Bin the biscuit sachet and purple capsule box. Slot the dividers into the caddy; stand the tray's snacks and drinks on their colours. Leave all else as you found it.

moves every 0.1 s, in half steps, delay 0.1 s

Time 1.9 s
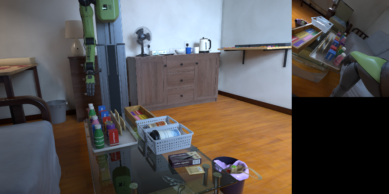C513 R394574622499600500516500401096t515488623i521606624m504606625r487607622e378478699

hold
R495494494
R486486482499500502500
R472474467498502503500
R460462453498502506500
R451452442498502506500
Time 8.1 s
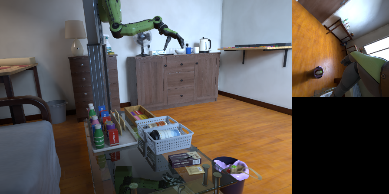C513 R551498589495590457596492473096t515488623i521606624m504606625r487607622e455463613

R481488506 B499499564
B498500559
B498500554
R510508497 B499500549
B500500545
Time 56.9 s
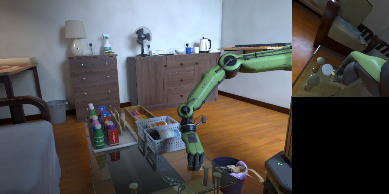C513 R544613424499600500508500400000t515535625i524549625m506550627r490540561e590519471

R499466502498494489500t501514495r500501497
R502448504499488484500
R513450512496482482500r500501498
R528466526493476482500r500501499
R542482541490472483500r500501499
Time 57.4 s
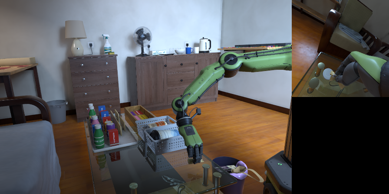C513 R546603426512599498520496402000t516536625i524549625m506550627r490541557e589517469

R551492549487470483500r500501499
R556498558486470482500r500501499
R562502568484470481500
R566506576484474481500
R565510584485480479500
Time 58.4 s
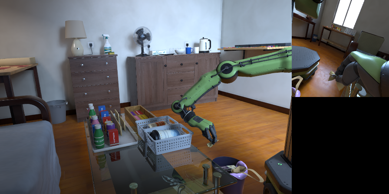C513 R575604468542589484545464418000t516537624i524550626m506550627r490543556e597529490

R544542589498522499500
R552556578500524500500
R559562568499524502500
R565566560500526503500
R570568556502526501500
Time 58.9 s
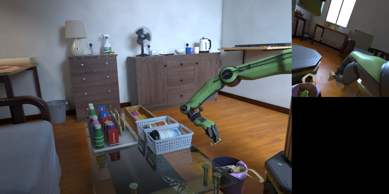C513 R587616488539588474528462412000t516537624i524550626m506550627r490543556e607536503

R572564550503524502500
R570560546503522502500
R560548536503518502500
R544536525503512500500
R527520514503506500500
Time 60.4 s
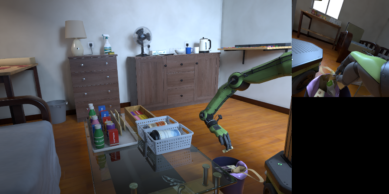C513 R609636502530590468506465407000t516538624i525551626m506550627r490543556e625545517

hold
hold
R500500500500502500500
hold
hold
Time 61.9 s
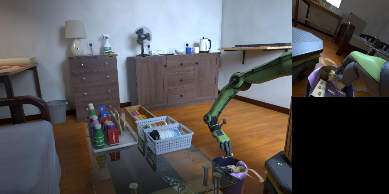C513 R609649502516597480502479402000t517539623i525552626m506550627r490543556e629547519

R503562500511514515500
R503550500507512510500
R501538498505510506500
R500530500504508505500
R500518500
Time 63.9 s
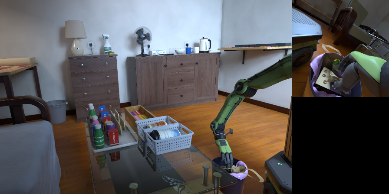C513 R609661502506599485493486401041t515519624i524575625m507574625r490541566e634554518

R499476502496494495500
R499466502494492491500
R498460499495490489500
R497464500497490490500
R498474499496494492500
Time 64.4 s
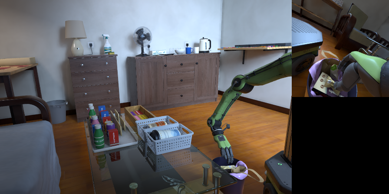C513 R609652502514598483499483402041t515519624i524575625m507575625r490541566e630548519

R500484500
R500494500500498497500
hold
hold
hold
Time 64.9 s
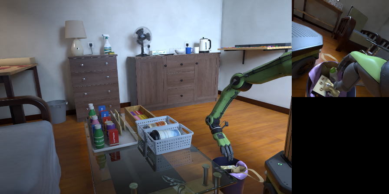C513 R609650502516597482500482402041t515519624i524575625m507575625r490541566e629547519

R500496500
R500488500e500490500
R500480500e500480500
R500470500e502470501
R500462500e500462500
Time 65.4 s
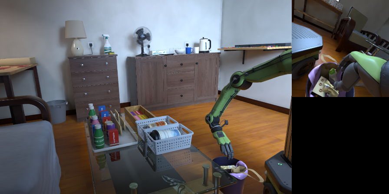C513 R609646502517597482500481402041t515519624i524575625m507575625r490541566e629543519

R500454500e500456500
R501448498e497452500
R501446498e497452500
R501450498e497454500
R501452498e500454500
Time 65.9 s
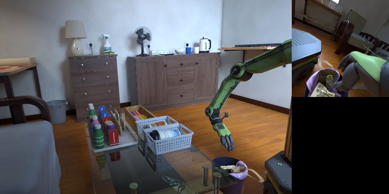C513 R609633502518597482501481402041t515519624i524575625m507575625r490541566e628530519

R503454500e500456500
R502450501e500456500
R500450500e500456500
R501452498e498456499
R501454498e500456500
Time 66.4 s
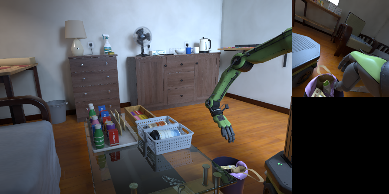C513 R609621502518597482501481402041t515519624i524575625m507575625r490541566e628520519

R501452498e500456500
R501452498e500456500
R501452498e500456500
R501454498e500456500
R501454498e500456500
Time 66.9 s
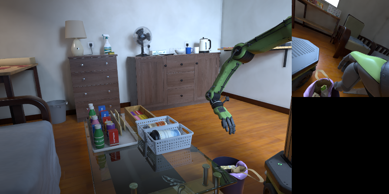C513 R609608502518597482501481402041t515519624i524575625m507575625r490541566e628505519

R501452498e500456500
R500450500e498454499
R500454500e500456500
R501452498e500456500
R501452498e500456500
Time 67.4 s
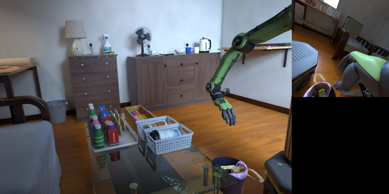C513 R609595502518597482501481402041t515519624i524575625m507575625r490541566e628492519

R500452500e500456500
R503452500e500456500
R503456500e502458501
R501462498e503462500
R500470500e503468500
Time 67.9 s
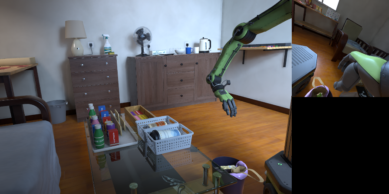C513 R609585502517597482500481402041t515519624i524575625m507575625r490541566e628482519

R500480500e503480500
R500490500e500490500
hold
hold
hold
R494502491502504497500t500509500i500492500m500491500
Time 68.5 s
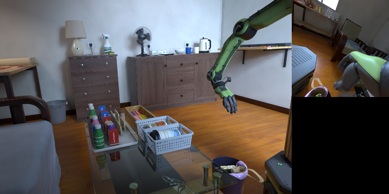C513 R609581502517597482500481402041t515519624i524575625m507575625r490541566e629477519

R487506478508510493500t500513500i500488500m500488500
R477512461513516489500i500488500m500489500
R469514448515520486500t500503499i499499500m499498499
R466514438518526486500t500501500i499498500m500498500
R466512435521528485500m500498500
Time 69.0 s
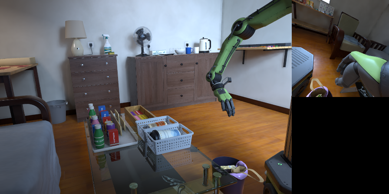C513 R605583494523597487488490401017t515531624i524563625m507563625r490541566e625476516

R466510435519530487500t500505499i500495499m500495499r500500499
R468508435517532490500t500502500i500498500m500499500r500500501
R472508437516532492500t500502500i500499500m500499500r500499500
R473504438515534493500t500499501m500502501r500500501
R476504441514536495500m500501500
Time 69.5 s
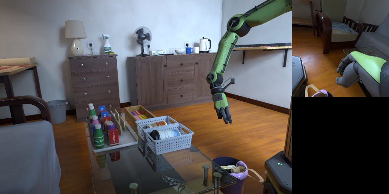C513 R596586476533594497458512410013t515533624i523561625m506560625r490540566e615472509

R478502445512536497500
R479500447511536498500
R482498450510536500500
R485498452509536501500
R487496456508536503500
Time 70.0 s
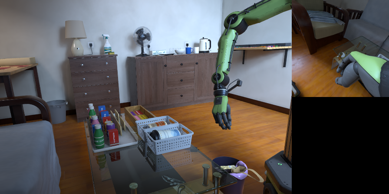C513 R590586461534594496431522431014t515532625i523561625m506561625r490541566e610470505

R488494462506536505500
R490492466505536506500
R494492468502538507500
R494490471502538507500
R495488476501536508500
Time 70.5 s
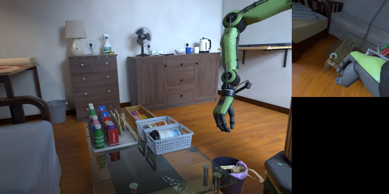C513 R587584451528596489410521461014t515532625i523561625m506561625r490541566e608470502

R495488479501536508500
R497488480499536509500
R499486484499536509500
R501484486499536509500
R501484488497536510500
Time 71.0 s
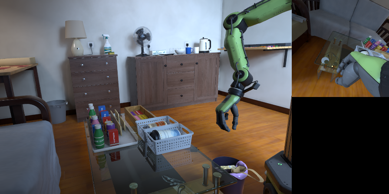C513 R586580445515597482401514494014t515532625i523561625m506561625r490541566e609473502

R501484491496536509500
R501484491496536509500
R502484494496536509500
R504484495496536509500
R505484496496536509500
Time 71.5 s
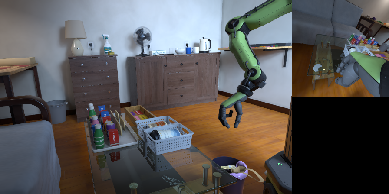C513 R585576443499597476404506528014t515532625i523561625m506561625r490541566e613479502

R505482496496536509500
R506484499496536509500
R506484499494536508500
R508484499494536508500
R508482499496536509500
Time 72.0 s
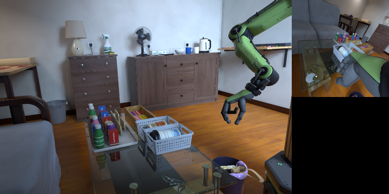C513 R586571442482595474419500559014t515532625i523561625m506561625r490541566e617487501

R508484499496534509500
R508486499497532508500
R506488499498524506500
R506492499498516503500
R503496500499508502500
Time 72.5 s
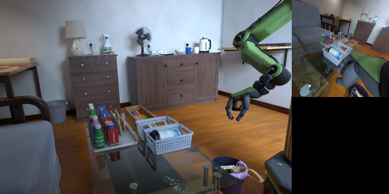C513 R588568442469593478438497578014t515532625i523561625m506561625r490541566e621494499

hold
R499500502500500500500
hold
R500500500
B499500501
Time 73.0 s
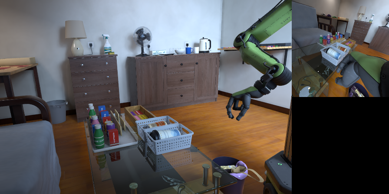C513 R588567442467592479440497580014t515532625i523561625m506561625r490541566e621494498

B495500503
B491500504
B487500505
B483500506
B479500508
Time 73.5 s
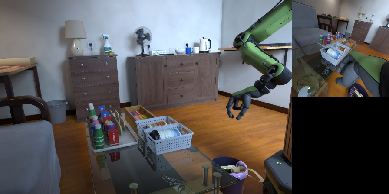C513 R589567445468592479439497580014t515532625i523561625m506561625r490541566e622494502

B475500510
B472500511
B469500512
B465499514
B461499516
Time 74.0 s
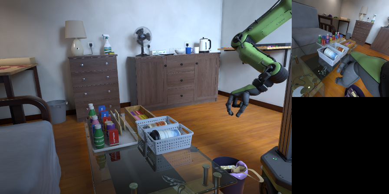C513 R592567453468592477437497577014t515532625i523561625m506561625r490541566e623494511

B458499515
B455499515
B452499517
B450499519
B447499520
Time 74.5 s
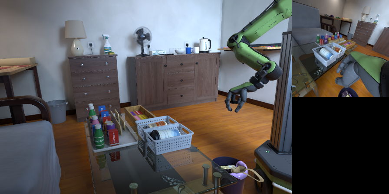C513 R597567468470592475432497573014t515532625i523561625m506561625r490541566e624494528

B444499521
B441499522
B439499523
B437499524
R501500498 B435498525
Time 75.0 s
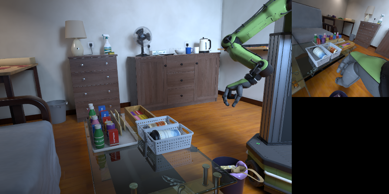C513 R603567492472592473426497567014t515532625i523561625m506561625r490541566e625494556

B433498526
B431498525
B429498525
B428498526
B428498526
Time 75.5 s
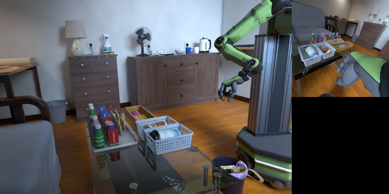C513 R607567517475592470419497559014t515532625i523561625m506561625r490541566e622495583

B427498527
B426498528
B425498528
B424498528
B424498528
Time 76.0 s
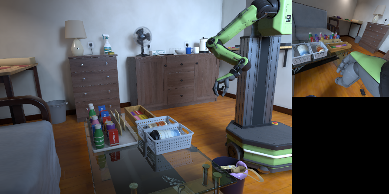C513 R608567542478592468414497551014t515532625i523561625m506561625r490541566e617495607

B425498528
B425498528
B425498528
B426498528
B427498528
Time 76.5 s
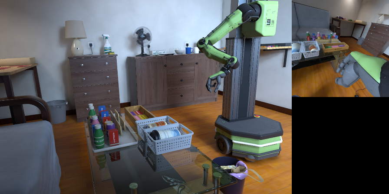C513 R606567574482592465408497540014t515532625i523561625m506561625r490541566e607495641

B428498527
B429498526
B430498526
B432498525
B434498524
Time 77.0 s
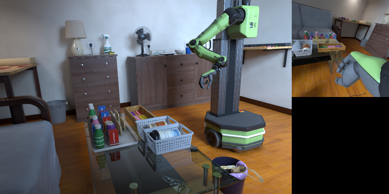C513 R602567600486592464405497530014t515532625i523561625m506561625r490541566e595495667

B436498523
B437498523
B439498522
B442498520
R500500500 B445499519
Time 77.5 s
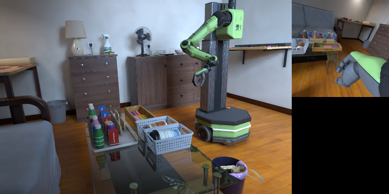C513 R596567621489592463403497522014t515532625i523561625m506561625r490541566e585495685

B448499518
B450499518
R500500500 B453499517
B457499515
B460499514
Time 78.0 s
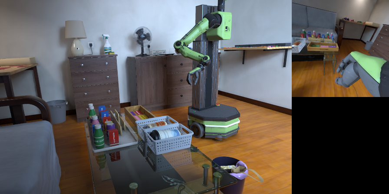C513 R590567639492592462401497515014t515532625i523561625m506561625r490541566e574494702

B463499513
B466499511
B470499509
B473500507
B477500505
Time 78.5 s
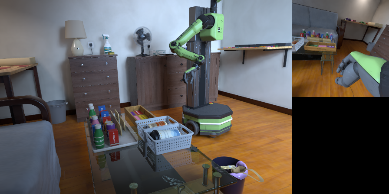C513 R584567652494592461400497509014t515532625i523561625m506561625r490541566e564494715

B481500505
B485500506
B488500505
B492500504
B496500503
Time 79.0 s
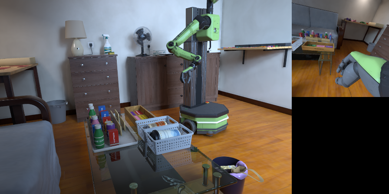C513 R581567658495592461400497507014t515532625i523561625m506561625r490541566e560494720

B497500504
B494500509
B487499516
B480499523
B473499528
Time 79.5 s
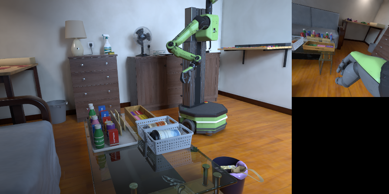C513 R582567659496592461400497504014t515532625i523561625m506561625r490541566e559494720

B467499534
R500500500 B460498542
B455498549
R500498500 B450498554
B445497560
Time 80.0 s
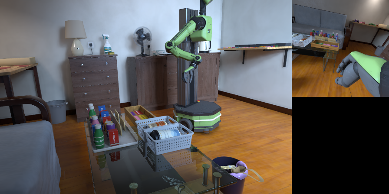C513 R587567665502592461401497487014t515532625i523561625m506561625r490541566e554495722

B441496567
R502500501 B437496571
B434496572
R500500500 B432495576
B430495580
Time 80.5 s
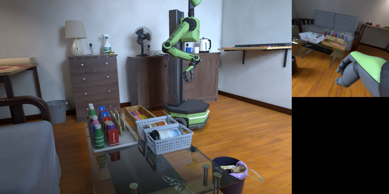C513 R593567676511592463407497465014t515532625i523561625m506561625r490541566e548495723

B429494579
B429494579
B429494578
B430494577
B432495576
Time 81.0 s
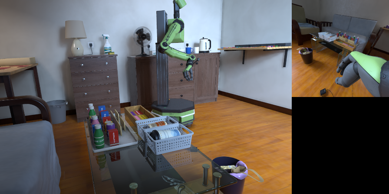C513 R597567691522592468422497438014t515532625i523561625m506561625r490541566e539495722

B434495572
B437495569
B441496565
B445496558
B449497554
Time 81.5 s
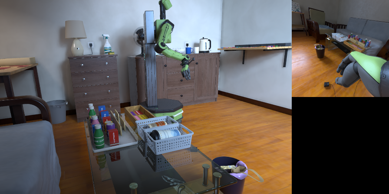C513 R596567706531592476445497417014t515532625i523561625m506561625r490541566e531495718

B455497547
B460498541
R500502500 B466498533
B473499526
B480499519
